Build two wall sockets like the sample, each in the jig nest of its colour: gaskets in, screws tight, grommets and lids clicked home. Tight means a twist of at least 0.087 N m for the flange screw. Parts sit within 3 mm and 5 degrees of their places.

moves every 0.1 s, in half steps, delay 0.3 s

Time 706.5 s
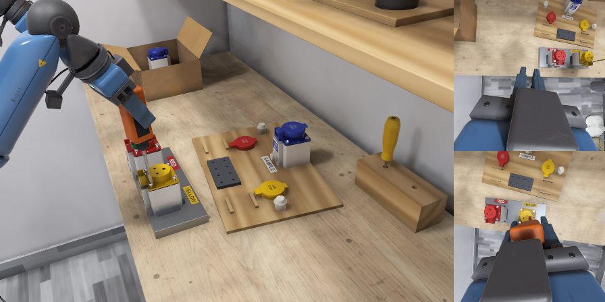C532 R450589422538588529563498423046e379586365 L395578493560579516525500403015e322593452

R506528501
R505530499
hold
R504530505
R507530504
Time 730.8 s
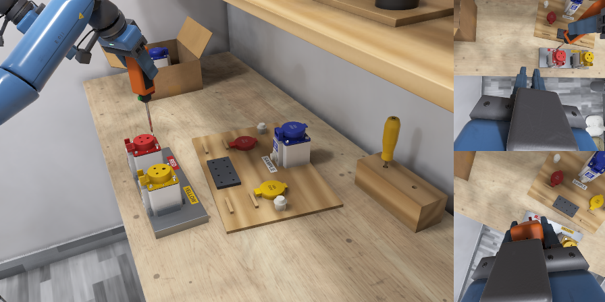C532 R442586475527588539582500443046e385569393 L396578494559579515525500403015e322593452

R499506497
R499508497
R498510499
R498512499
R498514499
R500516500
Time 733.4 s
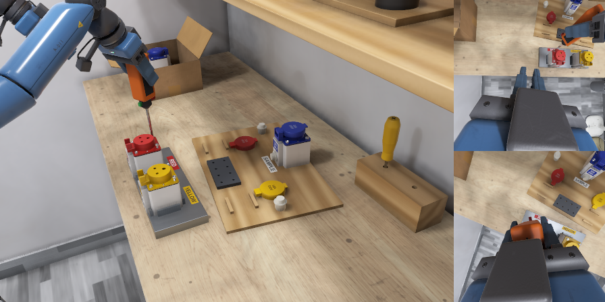C532 R442590475527588539582500442046e385570392 L396578493560579516525500403015e322593452

R502522501
hold
hold
hold
hold
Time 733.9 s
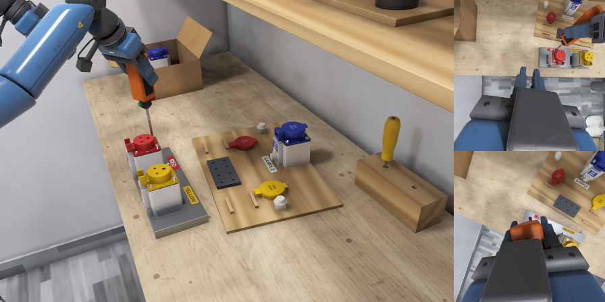C532 R442590475527588539583500444046e385570392 L395578493560579516525500403015e322593452

hold
hold
hold
R502518501500494500500
R501512503500484500500
R501506503500482500500
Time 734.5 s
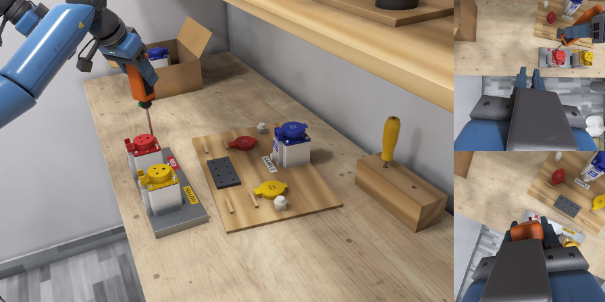C532 R442590475527588540583500444046e385570392 L396578493560579516525500403015e322593452

R499500502500486500500
R500490500
R501480498
R504466489500506500500
R509462473500512500500
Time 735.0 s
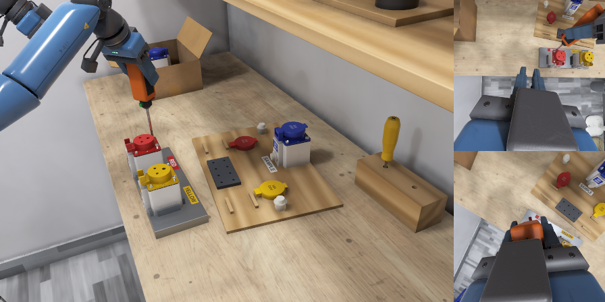C532 R442590475522588542589500454046e386570391 L396578494559579515525500403015e322593452

R520468451500522500500
R528484437500530500500
R522506450500524500500
R511522474500512500500
R502518492
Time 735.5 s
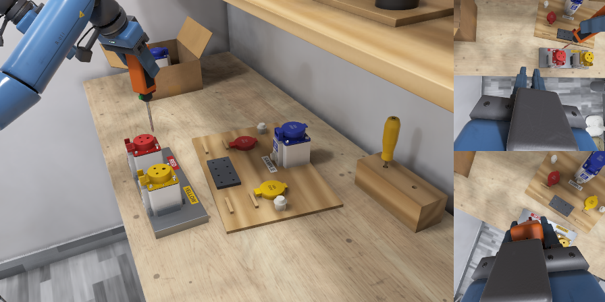C532 R445583468527588539582500443046e387570390 L396578494559579515525500403015e322593452

hold
hold
hold
hold
hold
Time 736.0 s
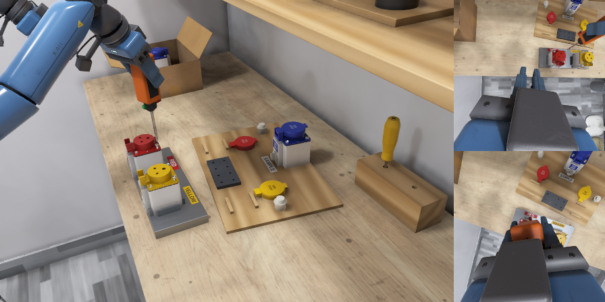C532 R448586463530588537577500437046e386573387 L396578494559579515525500403015e322593452

hold
R497496498
hold
R498498499
hold
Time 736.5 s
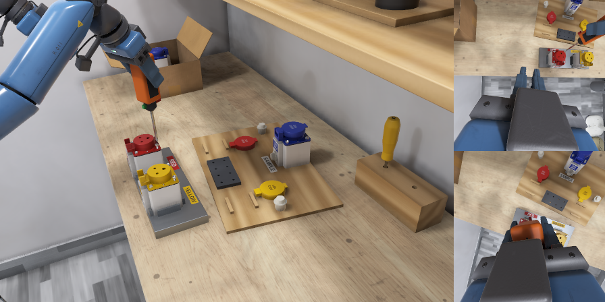C532 R448586463530588537577500437046e386573387 L396578494559579516525500403015e322593452

hold
R498500499
R497506498
R497510498
R498510499
R498512499
R498512499
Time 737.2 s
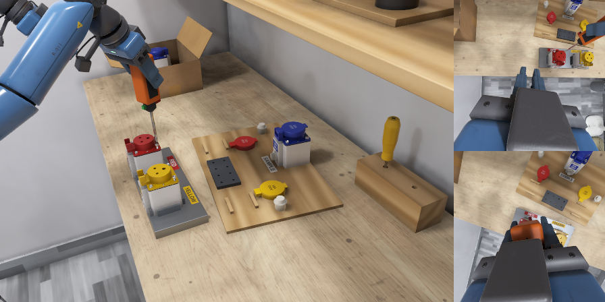C532 R447587463530588537577500437046e386574386 L396578494559579516525500403015e322593452

R500518500
R500522500
R502524501
R502524501
R502526501
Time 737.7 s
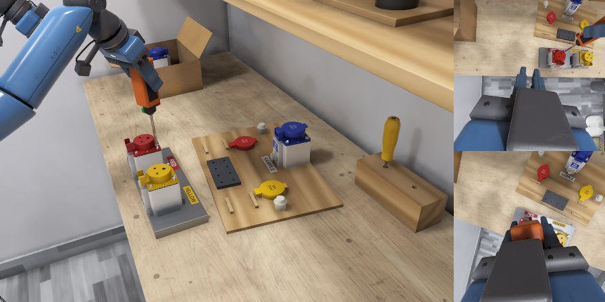C532 R447588462530588537577500437046e385574386 L396578493560579516525500403015e322593452

hold
R503526499
hold
R502528501
hold
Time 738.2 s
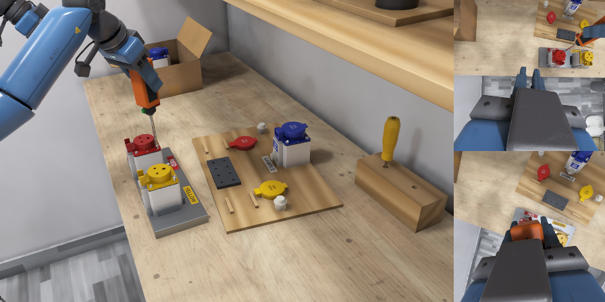C532 R447589462531588537577500437046e385574386 L395578493560579516525500403015e322593452

R502528501
hold
R502528501
R503528502
hold
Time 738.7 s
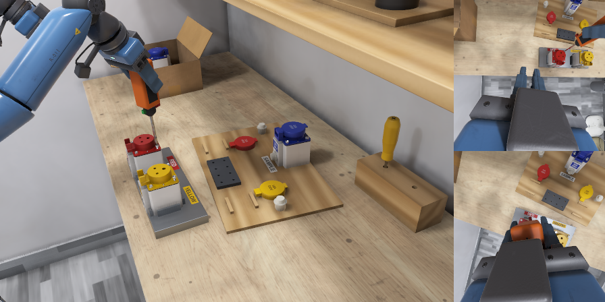C532 R447589462531588537577500437046e385575385 L395578493560579516525500403015e322593452

hold
hold
hold
R503524499
hold
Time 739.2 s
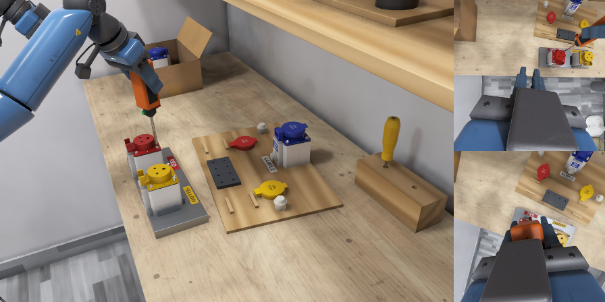C532 R447590462530588537577500437046e385575385 L395578493560579516525500403015e322593452

hold
hold
hold
hold
hold
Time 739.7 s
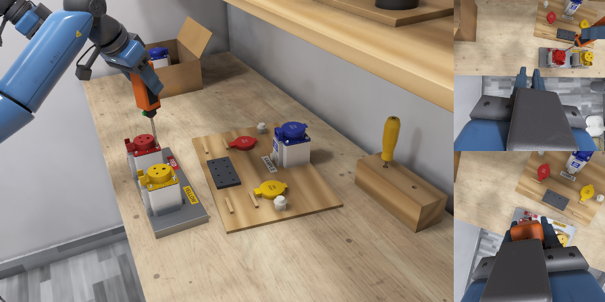C532 R447590462530588538578500437047e385575385 L396578493560579516525500403015e322593452

hold
hold
hold
hold
R502516501501494503500
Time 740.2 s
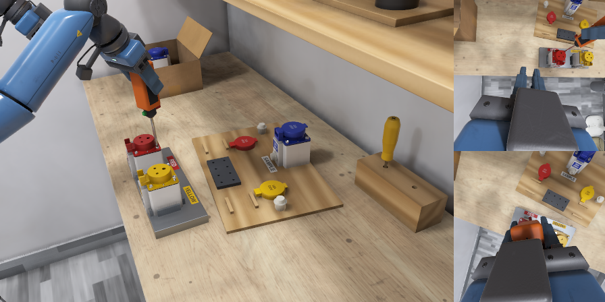C532 R447590463530588538579500438046e385575385 L396578493560579516525500403015e322593452

R499512502501484503500
R499506502499482502500
R500498500500488500500
R500490500500494500500
R501482498
R506480482500506500500
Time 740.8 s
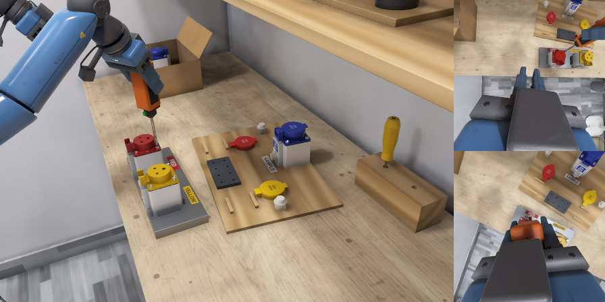C532 R447590463526588540584500446046e386575385 L396578493559579516525500403015e322593452

R513486461500514500500
R523492442500520500500
R530490429500524500500
R532490426500526500500
R531492432500524500500
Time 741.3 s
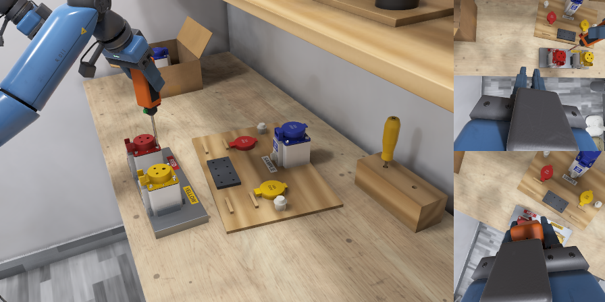C532 R448588459527588539583500444046e387575383 L396578494559579515525500403015e322593452

R521496449500518500500
R512500468500512500500
R505500484
hold
hold
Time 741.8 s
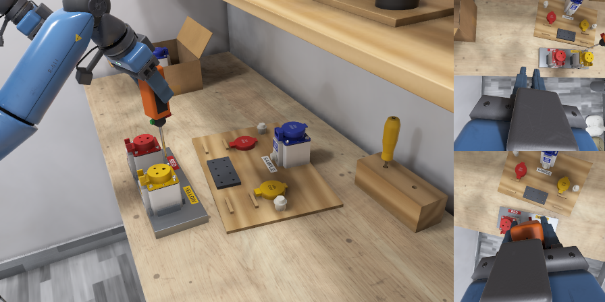C532 R456586441534588534569501428046e387578376 L396578493559579516525500403015e322593452

hold
hold
hold
R497498501
hold
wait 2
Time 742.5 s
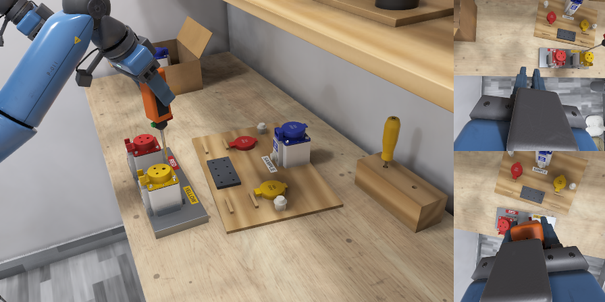C532 R457586440535588533567501426046e387579376 L396578494559579516525500403015e322593452

R500500500
R500504500498500499500
R498508499
R498512499
R498512499
R500512500
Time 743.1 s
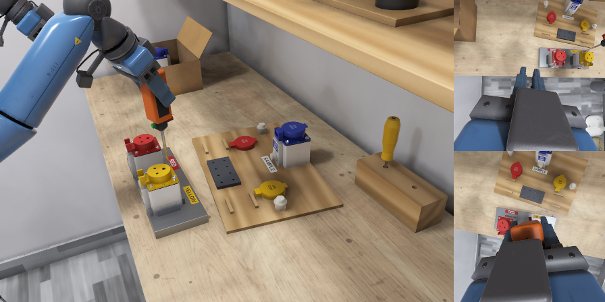C532 R457587440535588532567500426046e387579376 L396578494559579516525500403015e322593452

R500516500
R500520500
R502522501
R502524501
hold
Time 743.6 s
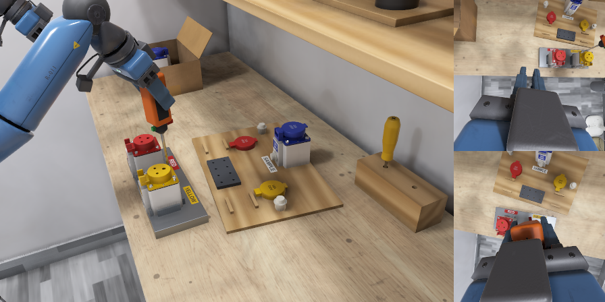C532 R457589440536588532567500426046e386579375 L395578493560579516525500403015e322593452

R504524500
R504526500
hold
R502526501
R502526501
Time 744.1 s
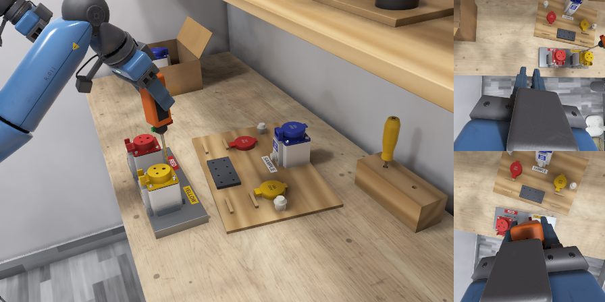C532 R457589440536588532567500426046e386580375 L395578493560579516525500403015e322593452

R503526502
R503526502
R504528500
hold
hold
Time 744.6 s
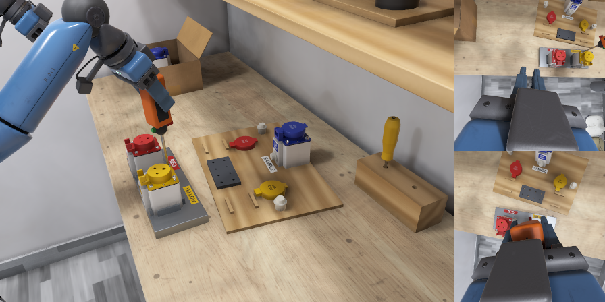C532 R457590440536588532567499426046e386580375 L395578493560579516525500403015e322593452

hold
hold
R502524501
hold
hold
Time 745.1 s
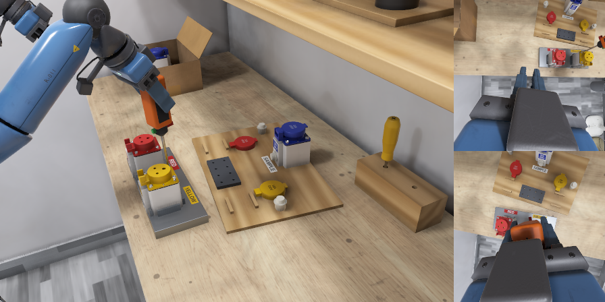C532 R457590440536588532567500426046e386580375 L395578493560579516525500403015e322593452

hold
hold
hold
hold
hold
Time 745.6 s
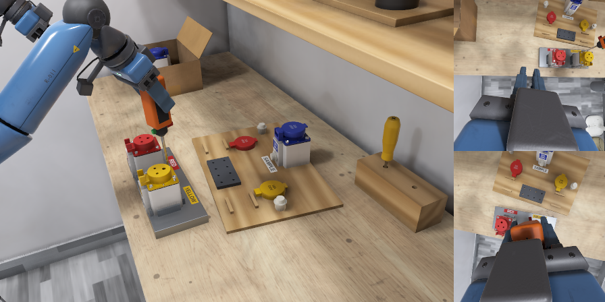C532 R456590440536588532569499427046e386580375 L395578493560579516525500403015e322593452

hold
hold
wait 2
R503516499501494503500
R502512501501484503500
R501506503501484503500
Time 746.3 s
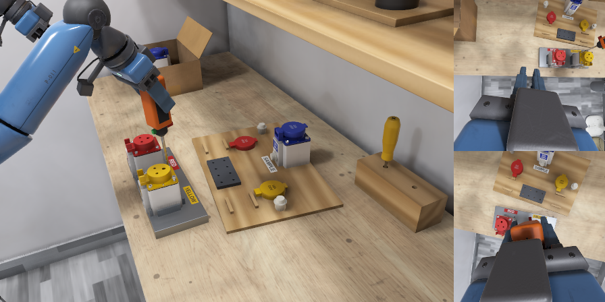C532 R456590440535588533569499428046e386580374 L395578493560579516525500403015e322593452

R501498503499488502500
R499490502
R501480498
R503466488501506498500
R509460473501514498500
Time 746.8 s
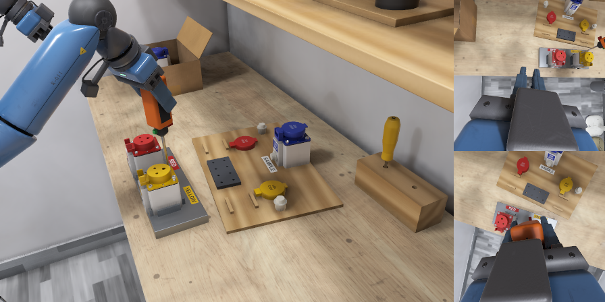C532 R457590440530588536577500436046e387580374 L396578494559579516525500403015e322593452

R520468451500524500500
R528484437500532500500
R521506452500524500500
R510522476500512500500
R501518491
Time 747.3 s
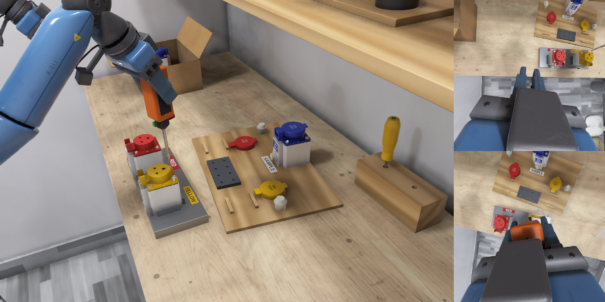C532 R460583433535588532567500426046e389579374 L396578494559579515525500403015e322593452

hold
R497498501
hold
hold
R498502499
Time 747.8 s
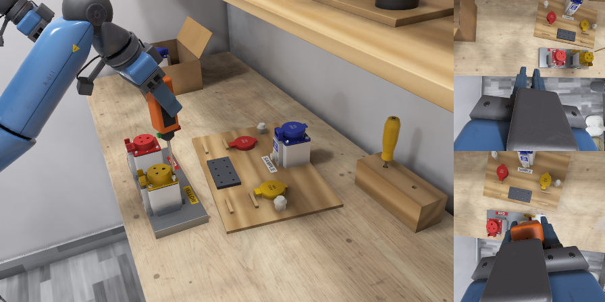C532 R462586428538588529561500420046e388581371 L396578494559579516525500403015e322593452

R498506499
R498510499
R498510499
R497510501
R498512499
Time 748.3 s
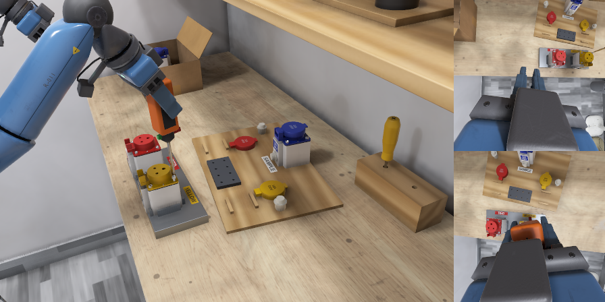C532 R462587428538588529561500420046e388581370 L396578494559579516525500403015e322593452

R500518500
R502522501
R502524501
hold
R503526502
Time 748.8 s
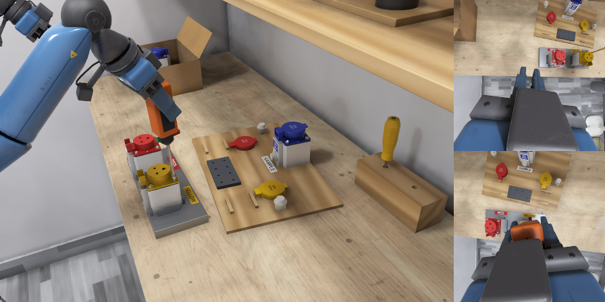C532 R462589427539588529561500420046e387581370 L395578493560579516525500403015e322593452

hold
R503526502
R503526502
R503528502
hold
